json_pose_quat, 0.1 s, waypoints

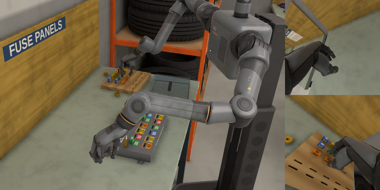R 472 -455 75, 1 1 -100, 88 -48 0, 24, tips 17 26 124, 25 67 124, 6 67 124, -13 40 66. L 667 437 168, -1 1 -100, -98 -17 1, 30, tips 17 -24 124, 26 -70 125, 6 -70 124, -13 -40 67. Base. Camera 740 1327 872, -18 -87 -46, -98 18 5
{"right": {"position": [0.472, -0.455, 0.075], "rotation": [0.001, -0.859, -0.512, -0.004], "gripper": 0.024, "thumb": [0.017, 0.026, 0.124], "index": [0.025, 0.067, 0.124], "middle": [0.006, 0.067, 0.124], "ring": [-0.013, 0.040, 0.066]}, "left": {"position": [0.667, 0.437, 0.168], "rotation": [0.002, -0.766, 0.643, 0.009], "gripper": 0.030, "thumb": [0.017, -0.024, 0.124], "index": [0.026, -0.070, 0.125], "middle": [0.006, -0.070, 0.124], "ring": [-0.013, -0.040, 0.067]}, "base": [0.000, 0.000, 0.000]}

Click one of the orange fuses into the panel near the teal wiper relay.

{"right": {"position": [0.473, -0.455, 0.062], "gripper": 0.025, "thumb": [0.016, 0.026, 0.123], "index": [0.026, 0.067, 0.124], "middle": [0.006, 0.066, 0.124]}, "left": {"rotation": [0.003, -0.764, 0.646, 0.008], "gripper": 0.031, "thumb": [0.017, -0.023, 0.124], "index": [0.025, -0.071, 0.125]}}
